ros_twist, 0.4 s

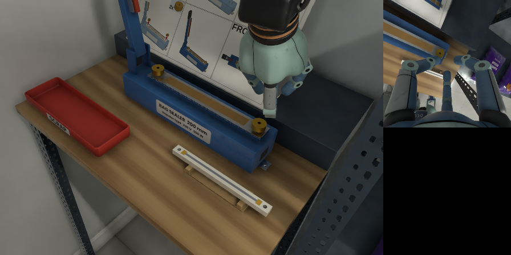R 498 -161 182, 35 -15 -92, -43 -90 -2, 32, tips 0 -24 147, 21 12 146, -21 12 146. Base. Camera 48 -141 517, 70 17 -70, 28 -96 4

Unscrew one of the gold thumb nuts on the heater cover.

twist: {linear: {x: 0.032, y: 0.010, z: -0.090}, angular: {x: 0.41, y: 0.45, z: -1.05}}
gripper: {position: 0.032}
thumb: {thumb_x: 0.000, thumb_y: 0.000, thumb_z: 0.000}
index: {index_x: 0.000, index_y: 0.000, index_z: 0.000}
middle: {middle_x: 0.000, middle_y: 0.000, middle_z: 0.000}
cmd_vel: {linear: {x: 0.000, y: 0.000}, angular: {z: 0.000}}
